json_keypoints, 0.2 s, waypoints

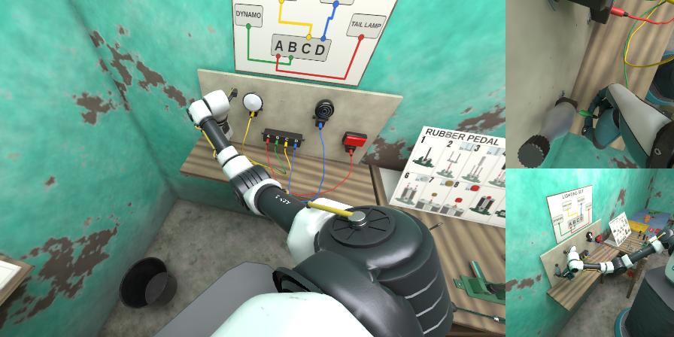R 661 -370 101, 77 9 -63, -57 -35 -74, 1, tips 18 34 106, 19 56 108, 7 45 63, -10 43 56, -22 42 51. Base. Head -41 48. Camera 71 -55 639, 48 -43 -77, -65 -76 2
{"arm": {"points": [568.7, -381.0, 177.4, 666.9, -366.8, 109.2, 655.0, -374.1, 93.7], "thumb": [17.9, 34.4, 106.1], "index": [18.9, 56.0, 108.4], "middle": [6.5, 44.8, 62.9], "ring": [-10.0, 42.7, 55.8], "little": [-21.8, 41.7, 50.8]}, "base": [0.0, 0.0, 0.000], "head": [-0.709, 0.839]}

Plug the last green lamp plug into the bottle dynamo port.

{"arm": {"points": [570.6, -384.0, 178.5, 668.6, -369.9, 109.9, 657.1, -376.9, 95.1], "thumb": [18.8, 39.5, 104.1], "index": [19.6, 51.8, 106.3], "middle": [6.5, 44.8, 62.8], "ring": [-10.5, 42.2, 56.4], "little": [-21.4, 41.5, 51.2]}}
